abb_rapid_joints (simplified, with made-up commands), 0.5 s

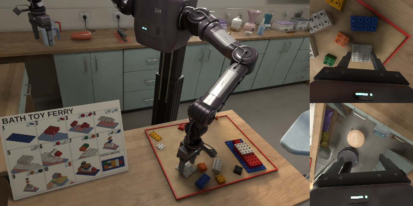R joints -33 140 25 91 -68 40 124, 513 -369 362, 0 0 -100, 0 -100 0, 110. L joints 60 68 -86 76 -64 -5 -2, 444 467 36, 0 0 -100, 99 -16 0, 63. Torso joints 851. Base. Camera 1053 685 779, -68 -46 -57, -60 79 8
T_ROB_R: MoveAbsJ [-33.5,140.1,24.8,90.5,-68.3,39.6,124.1], v10, fine, tool0;
T_ROB_R: g_MoveTo 110.0;
T_ROB_L: MoveAbsJ [60.1,67.8,-85.9,76.2,-64.2,-4.9,-2.2], v10, fine, tool0;
T_ROB_L: g_MoveTo 62.8;
Set_torso [850.5];
Set_base [0.0,0.0,0.0];

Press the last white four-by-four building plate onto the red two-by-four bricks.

T_ROB_L: MoveAbsJ [59.3,66.9,-86.2,74.8,-63.2,-4.7,-2.7], v20, fine, tool0;
T_ROB_L: g_MoveTo 50.8;
Set_base [0.1,0.0,0.0];
